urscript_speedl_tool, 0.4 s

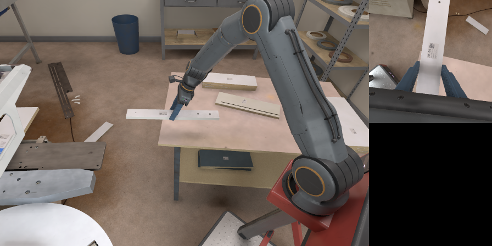R -32 767 859, -38 93 0, -2 0 100, 55. Camera 939, 3 69 72, 100 -4 0

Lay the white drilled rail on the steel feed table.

speedl(in_tool([0.194, -0.138, -0.007, 0.02, -0.01, -0.03]), a=5)
rq_move(164)
